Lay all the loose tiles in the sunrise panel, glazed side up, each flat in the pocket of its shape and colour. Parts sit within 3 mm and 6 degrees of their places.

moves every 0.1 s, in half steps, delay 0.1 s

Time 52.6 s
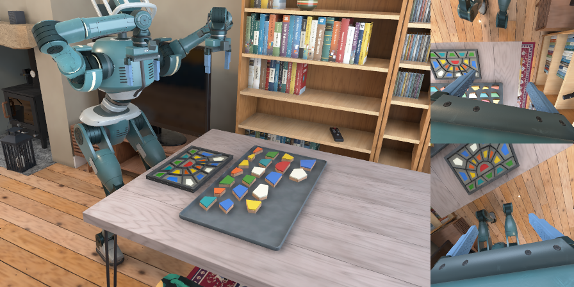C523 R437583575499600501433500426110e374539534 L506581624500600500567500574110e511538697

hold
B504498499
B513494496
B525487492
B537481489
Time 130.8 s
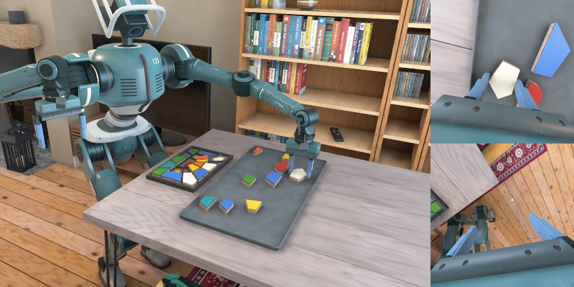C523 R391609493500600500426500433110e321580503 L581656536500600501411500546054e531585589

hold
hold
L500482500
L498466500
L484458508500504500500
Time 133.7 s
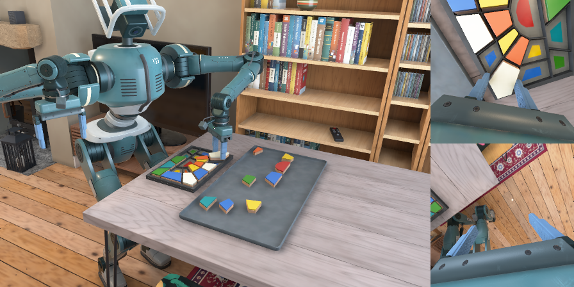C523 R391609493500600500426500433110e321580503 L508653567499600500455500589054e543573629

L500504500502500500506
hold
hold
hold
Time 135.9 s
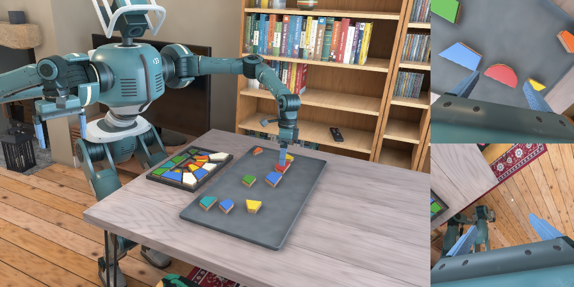C523 R391609493500600500426500433110e322580503 L568648550499600501525499597095e542574617

L500500500
hold
hold
hold
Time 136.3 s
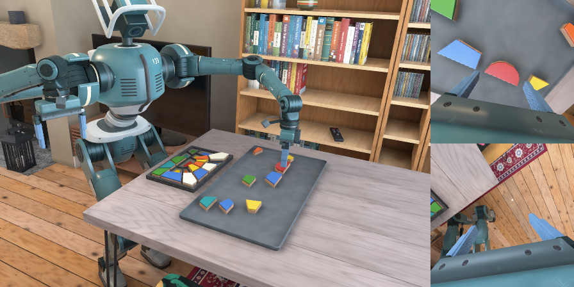C523 R391609493500600500426500433110e322580503 L569648550500600501527499596095e542575616

L500518500
L500532500500498500500
L500534500
L500524500
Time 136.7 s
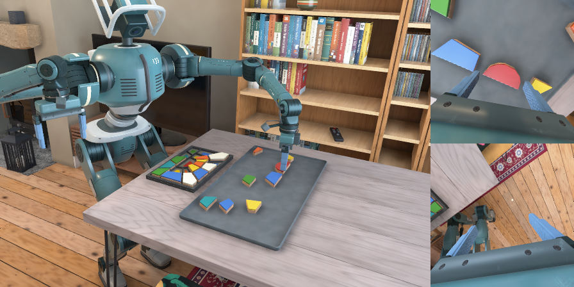C523 R391609493500600500426500433110e322580503 L569653550500600501526499597095e542576616

L500516500
L500508500
hold
hold
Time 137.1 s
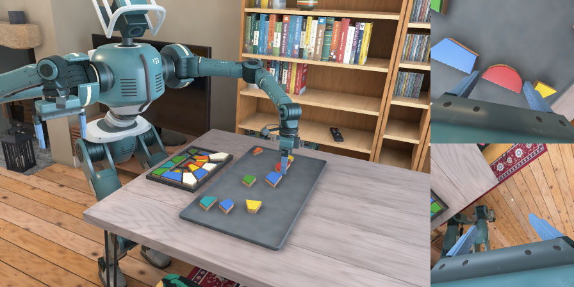C523 R391609493500600500426500433110e322580503 L569656550500600501526499597095e542578615

L500500500500500500484
hold
hold
hold
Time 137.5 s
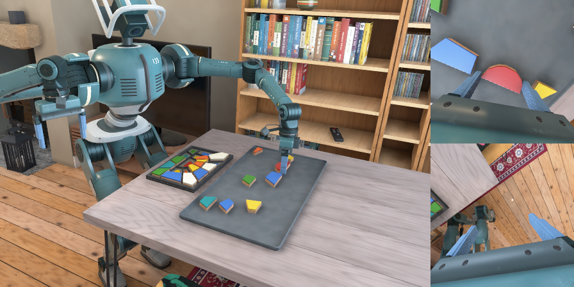C523 R391609493500600500426500433110e322580503 L569656550500600501526499597087e542578615

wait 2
L500484500
L498466500500498500500
L484456502500484500500
L464460504500466500500
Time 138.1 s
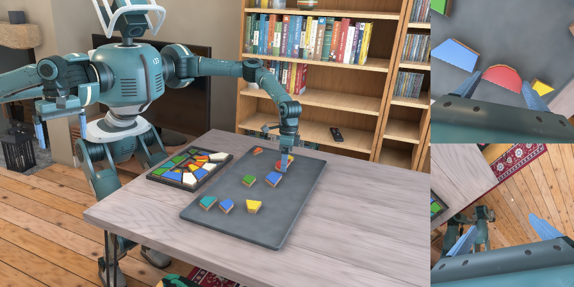C523 R391609493500600500426500433110e322580503 L569652550500600501525499597087e542577616

L436474504500438500500
L414486506502416500500e500472524
L404494508502406500500
L404498508500402502500
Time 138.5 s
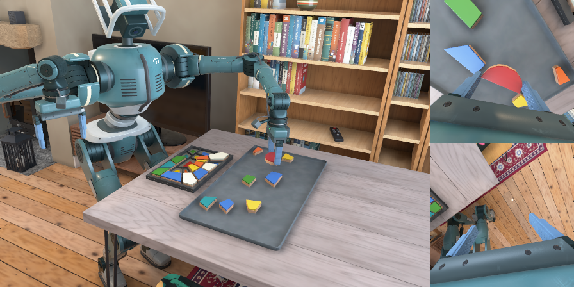C523 R391609493500600500426500433110e322580503 L556646551500600501483499599087e542571621

L404500508500402502500
L402500508502402500500
L402500508502402500500
L402500508500402500500e498486490
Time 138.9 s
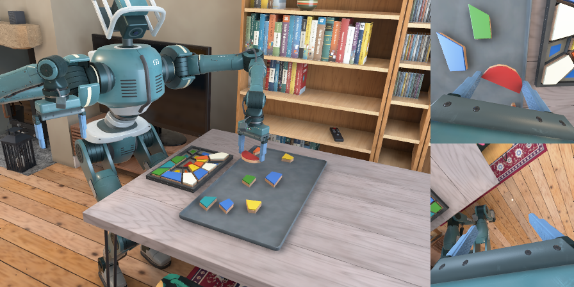C523 R391609493500600500426500433110e322581503 L535646552500600502422499563087e542568623

L402500506500402500500e496484478
L404500506500404500500
L404502508500402500500
L404500508500402500500
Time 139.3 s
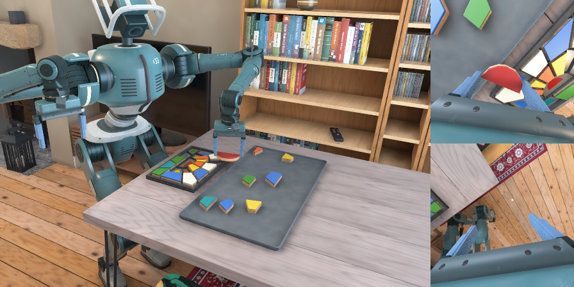C523 R391609493500600500426500433110e322580503 L514646554500600501400500496087e542566619

L404500508500404500500
L406500506500406500500e486490448
L408502506500406500500e482492442
L410506508500408500500e478500436
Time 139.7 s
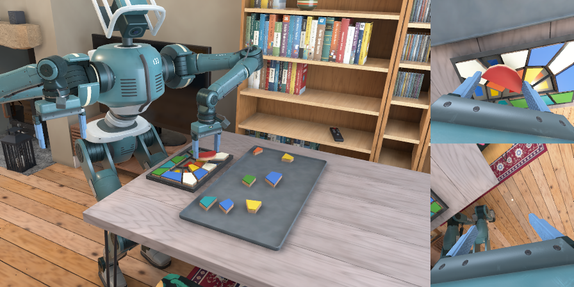C523 R391609493500600500426500433110e322580503 L494646555500600500427500432087e539565609

L428512506500428500500e480508444
L454512504500452500500
L478508502500476500500
hold
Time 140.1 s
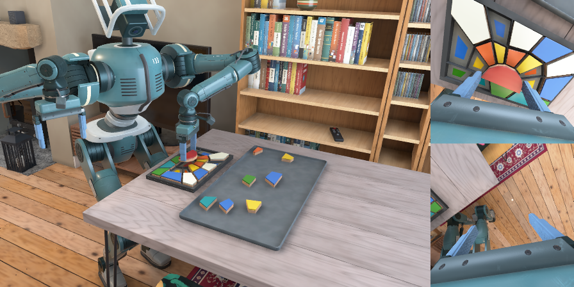C523 R391609493500600500426500433110e321580503 L478648557501600501471501404087e535566597

hold
hold
hold
L500512500
L500522500498500500500
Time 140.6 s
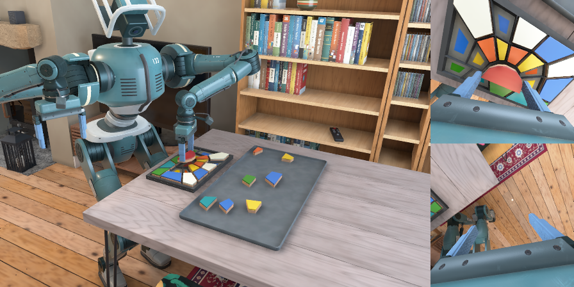C523 R391609493500600500426500433110e321580503 L477648557500600500474501403087e535566597

L498524500
L498518502
L500514500
L502510500500500500510
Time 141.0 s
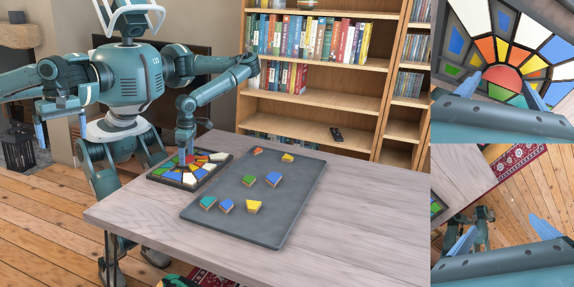C523 R391609493500600500426500433110e321580503 L477653557500600500474500403087e535569596

L500504500500500500506
hold
L500500500
hold
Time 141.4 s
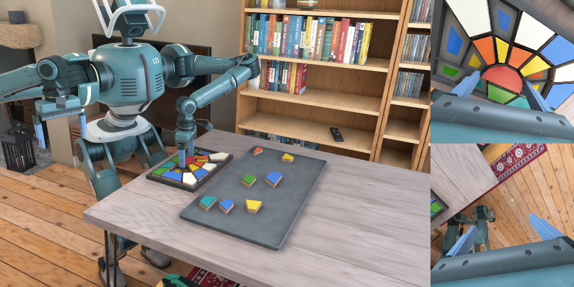C523 R391609493500600500426500433110e321580503 L477654557500600500474500403093e535570595

hold
L500484500
L504470500500502500500
L522462494500514500500
L546464484500530500460
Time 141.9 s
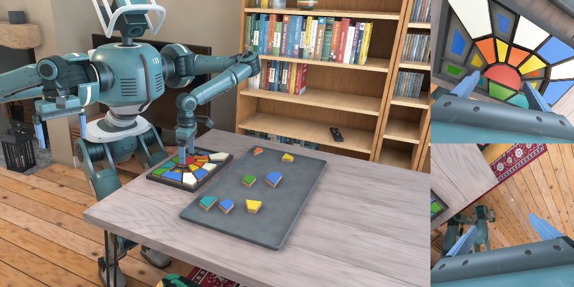C523 R391609493500600500426500433110e321580503 L478650557500600500472500404093e535568597

L580476470502552500460
L606490460502570500462e516492546
L620498456500578500500e514502542
L622498455500582500500e510506530
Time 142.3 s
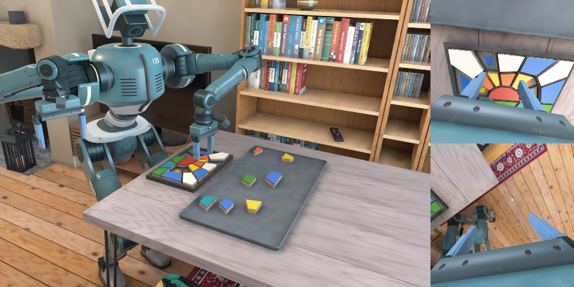C523 R391609493500600500426500433110e321580503 L497646550500600500436500423067e538565605

L622500455500584498500
L624500453500584498500
L626500453500586500500
L628500453500586500500
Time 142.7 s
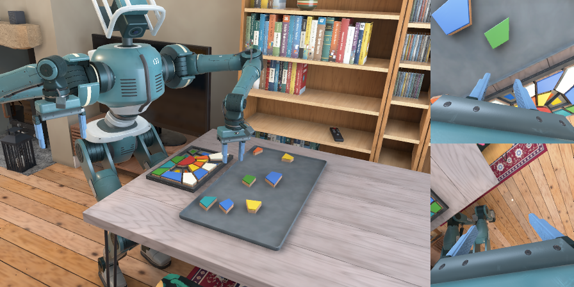C523 R391609493500600500426500433110e322580503 L524646540500600501403500474051e540567610

L626502453498586500500
L620506456500584498500
L594510464500566498500
L562514476500544498500
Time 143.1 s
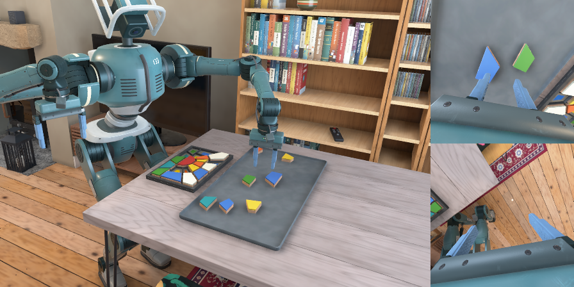C523 R391609493500600500426500433110e322580503 L550647531500600501406499534051e538573604

L530510488498524498500
L510504494
hold
L498500498500500500500
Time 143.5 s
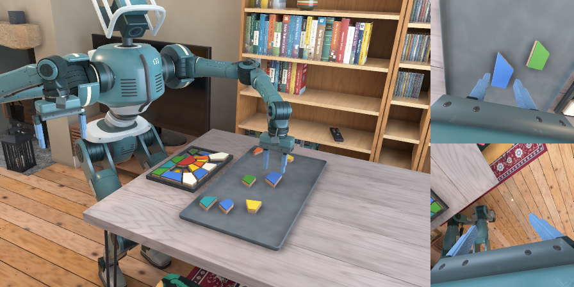C523 R391609493500600500426500433110e322580503 L556648529500600501412500547051e537576599

hold
L498502500
L498514500
L500530500
L500534498
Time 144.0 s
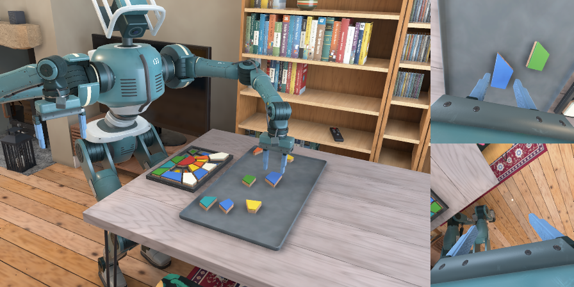C523 R391609493500600500426500433110e322580503 L556649529500600501412500547051e537577599

L500526498
L500516500
L500510500
hold
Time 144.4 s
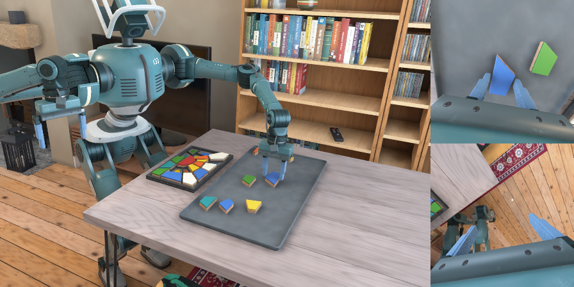C523 R391609493500600500426500433110e322580503 L556655529500600501412500547051e536580598

hold
L500500500500500500484
hold
hold
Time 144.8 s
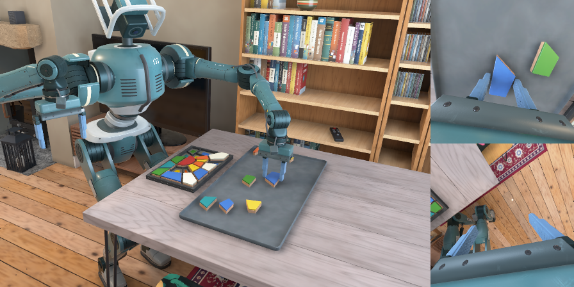C523 R391609493500600500426500433110e322580503 L556656529500600501412500547047e536580598

hold
hold
hold
L500482502
L498466504500498500500
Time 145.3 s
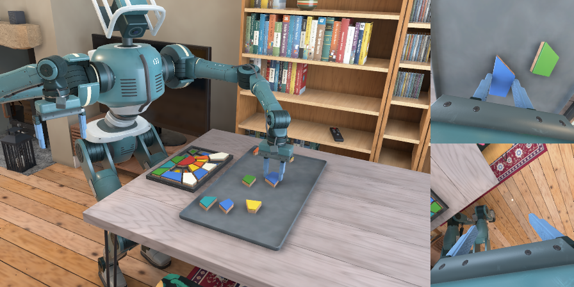C523 R391609493500600500426500433110e322580503 L556655529500600501412500547043e536580598

L484456512500488500500
L464460528502474500500e514464538
L438472552500454500500e520456562
L416488572500436500500e520462572
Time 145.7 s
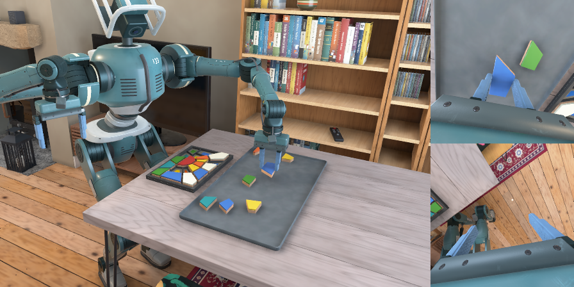C523 R391609493500600500426500433110e322580503 L551647533501600501406500535043e538574603

L404496580502428502500e516474574
L402498580502426502500e512484568
L402500580500426500500e508488560
L404500580500426500500e504488552
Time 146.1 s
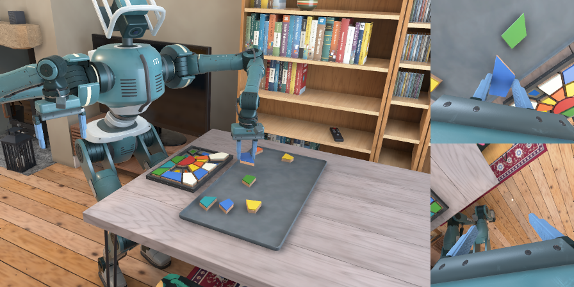C523 R391609493500600500426500433110e322580503 L530646550500600501402501483043e542568618

L404500580500426502500
L402502580502426502500
L404504578502426500500
L410508574500430500500
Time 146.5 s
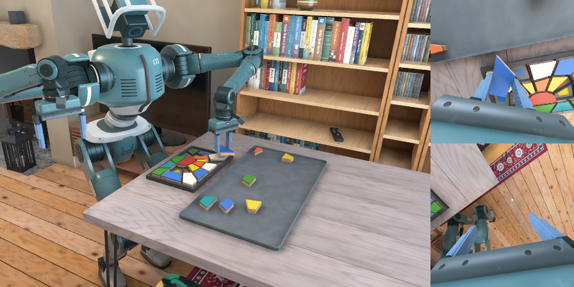C523 R391609493500600500426500433110e322580503 L509646567500600500425500434043e542567629

L432512556500446500500
L456514536500466502500
L480510516500484502500
L494502504
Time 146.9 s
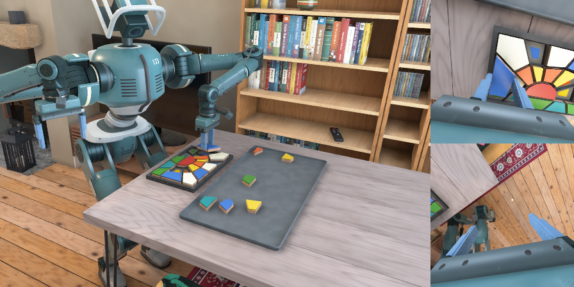C523 R391609493500600500426500433110e322580503 L496648578500600500452500412043e543569631

hold
hold
L502510500e498496492
L500522502e498502488
L500524500500500498500e502508490
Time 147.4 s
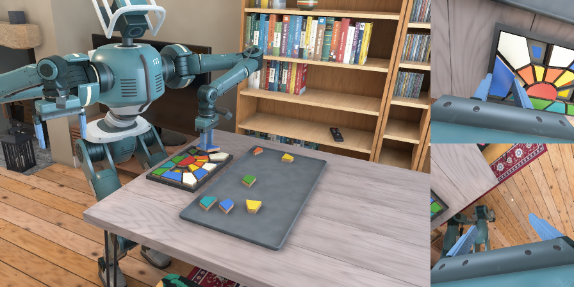C523 R391609493500600500426500433110e322580503 L496649578500600500452500412043e543569631

L500520500e502514494
L500514500e500510494
L502510500500500500510
L500504500500500500506
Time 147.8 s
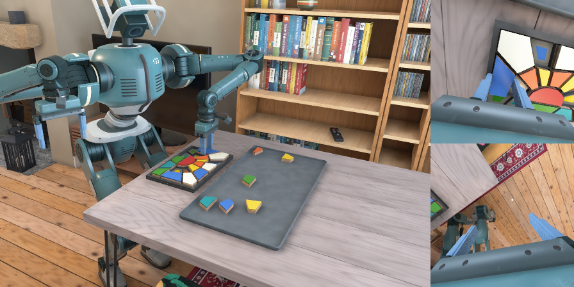C523 R391609493500600500426500433110e322580503 L496654578500600500452500412043e543571629

hold
hold
hold
hold
L500484500
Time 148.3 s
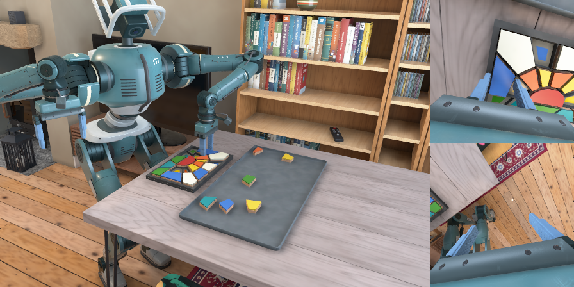C523 R391609493500600500426500433110e322580503 L496654578500600500452500412049e543571629

L504470500500498500500
L524462500500488500500
L548464496500474500500
L586476494502452502500
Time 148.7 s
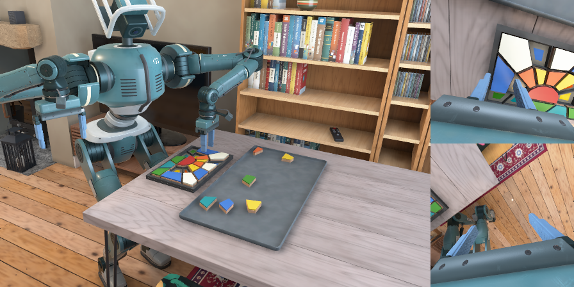C523 R391609493500600500426500433110e322580503 L498649578501600500455500410049e543569633

L616490490502436502500
L632498489500428500500e492502546
L632500489500428498500e494498528
L632498489500428498500
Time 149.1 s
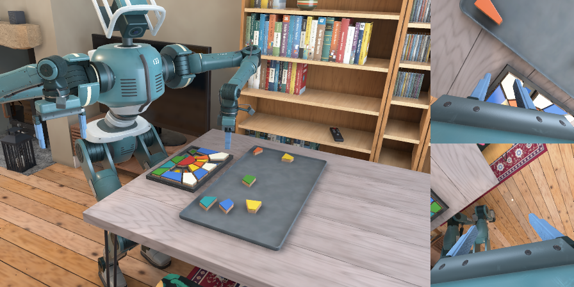C523 R391609493500600500426500433110e322580503 L521646576499600501497501400049e542569644

L632500489500428498500
L632500489500426500500
L632500489500426500500
L630500489500430498500
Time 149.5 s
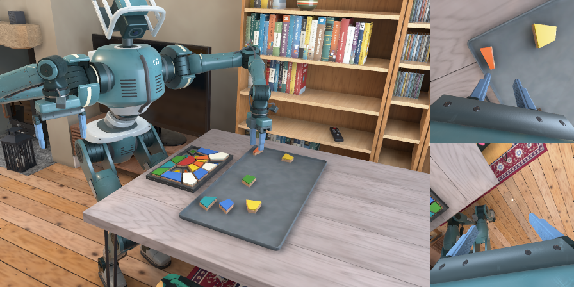C523 R391609493500600500426500433110e322581503 L549646574499600501550501413049e541570645

L622504489500434498500
L592508490500448498500
L558512492500468498500
L528508496500486498500
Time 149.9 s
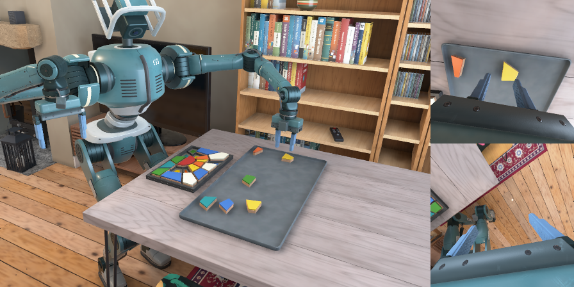C523 R391609493500600500426500433110e322581503 L574646572499600501584501446049e543571637

hold
hold
hold
L498518498500500500500e502500490
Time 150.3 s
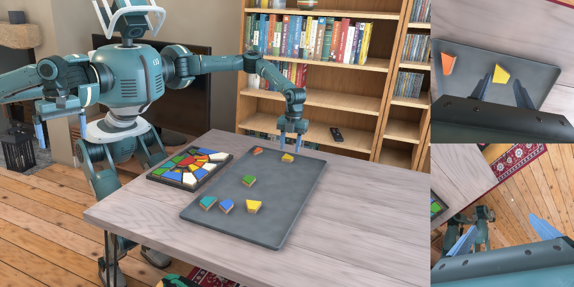C523 R391609493500600500426500433110e322581503 L578647572500600501588500452049e543572635

L498534498
L498536498
L500526500
L502514500
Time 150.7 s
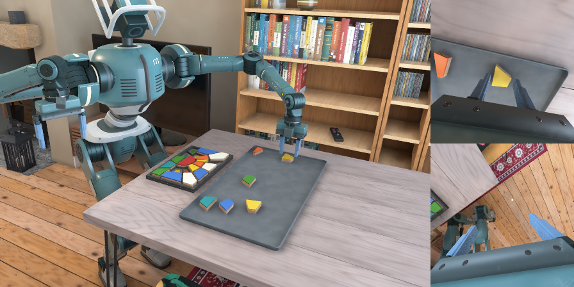C523 R391609493500600500426500433110e322580503 L578653572500600501588501452049e543573633

L500508500
L500504500
hold
L500500500500500500482
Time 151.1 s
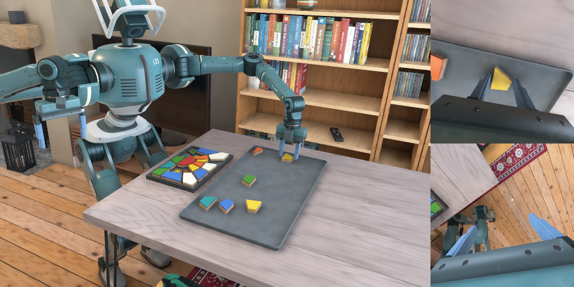C523 R391609493500600500426500433110e322580503 L578655572500600501588500452049e543574633

hold
hold
hold
hold
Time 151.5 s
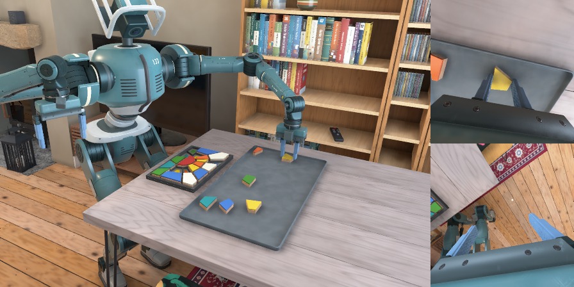C523 R391609493500600500426500433110e322580503 L578655572500600501588500452039e543574633

hold
L500482500500500500490
L496464500500502500500
L480456500500512500500
L456462500500524500500
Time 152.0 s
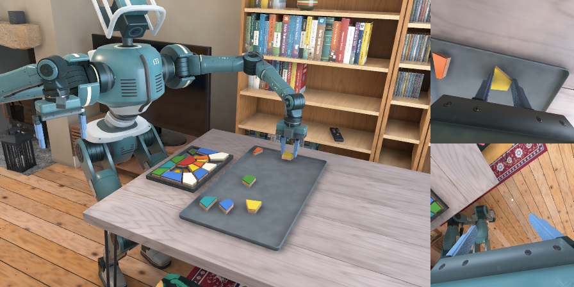C523 R391609493500600500426500433110e322580503 L577651572500600501587500451039e543573634

L420474498500542500500
L390488498502558500500
L376496499502566500500
L376498499500566502500e496488514
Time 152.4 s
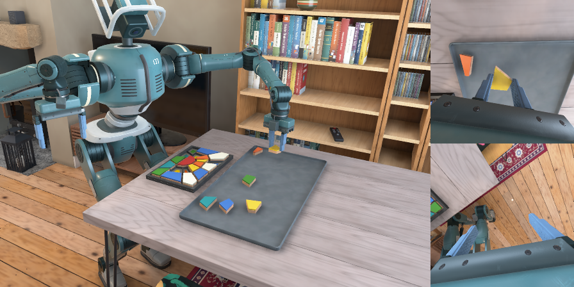C523 R391609493500600500426500433110e322580503 L561646571501600501569500428039e542570640

L376500499500566502500e498488504
L374502497500566502500
L374502497500566500500
L376502499500566500500
